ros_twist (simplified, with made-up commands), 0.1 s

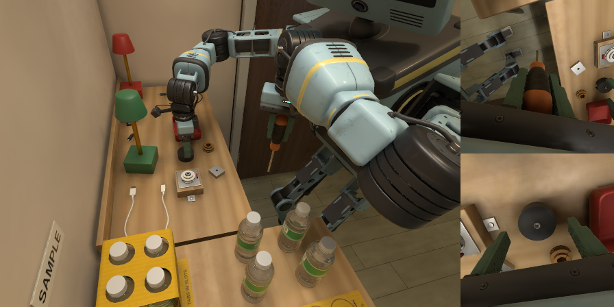R 531 -168 53, 0 0 -100, -9 -100 0, 82. L 343 79 252, 0 0 -100, 83 -55 0, 29. Base. Camera 651 497 631, -30 -68 -67, -94 34 7

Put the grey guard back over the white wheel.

right_twist: {linear: {x: 0.000, y: 0.000, z: -0.105}, angular: {x: 0.00, y: 0.00, z: 0.00}}
right_gripper: {position: 0.082}
left_twist: {linear: {x: 0.000, y: 0.000, z: 0.000}, angular: {x: 0.00, y: 0.00, z: 0.00}}
left_gripper: {position: 0.000}
cmd_vel: {linear: {x: 0.000, y: 0.000}, angular: {z: 0.00}}
